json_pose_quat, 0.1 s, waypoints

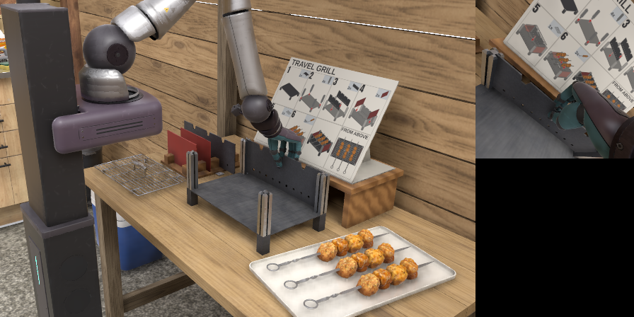R 524 -92 143, 10 2 -99, 98 14 11, 0, tips 15 40 124, 22 52 126, 4 51 125, -13 49 121, -28 49 109. Base. Camera -404 -1077 686, 57 73 -37, 79 -61 2
{"arm": {"position": [0.524, -0.092, 0.143], "rotation": [0.031, 0.655, 0.754, 0.043], "gripper": 0.000, "thumb": [0.015, 0.040, 0.124], "index": [0.022, 0.052, 0.126], "middle": [0.004, 0.051, 0.125], "ring": [-0.013, 0.049, 0.121], "little": [-0.028, 0.049, 0.109]}, "base": [0.000, 0.000, 0.000]}

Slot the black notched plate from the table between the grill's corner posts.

{"arm": {"position": [0.525, -0.092, 0.136], "rotation": [0.031, 0.655, 0.754, 0.042], "thumb": [0.015, 0.067, 0.111], "index": [0.019, 0.031, 0.116], "middle": [0.005, 0.047, 0.123], "ring": [-0.012, 0.045, 0.119], "little": [-0.027, 0.049, 0.109]}}
